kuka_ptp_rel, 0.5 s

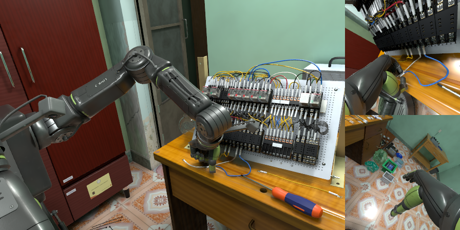R joints 116 11 -90 84 -101 87 -106, 521 32 165, 0 0 -100, 100 0 0, 96, tips 15 -12 123, 21 106 124, 4 106 125, -13 107 122, -28 104 102. L joints -46 131 23 84 109 -98 150, 405 488 0, -2 -8 -100, 75 -66 4, 4, tips 17 -34 106, 18 -61 108, 7 -44 74, -10 -40 66, -21 -39 59. Torso joints 169. Camera 767 28 425, -68 63 -38, 71 69 -12

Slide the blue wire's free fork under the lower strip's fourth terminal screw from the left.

L: PTP_REL {A1 -0.92, A2 0.92, A3 0.60, A4 -0.88, A5 0.62, A6 0.04, A7 0.02}
L: GRIP(3.2)
